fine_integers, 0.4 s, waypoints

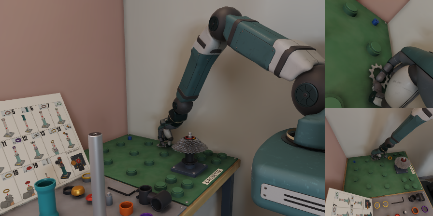R 645 -259 1, 0 0 -100, 91 -42 0, 0, tips 17 36 106, 19 56 108, 7 45 63. Base. Camera 4 632 405, 58 -79 -20, -81 -59 -1
64541,-25856,126,26504,16849,-8,0,1731,3621,10647,1865,5565,10792,657,4489,6282,0,0,0

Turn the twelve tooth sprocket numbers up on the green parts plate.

64559,-25862,831,26508,16851,-11,0,1848,4458,10207,2059,4764,10291,659,4496,6279,0,0,2
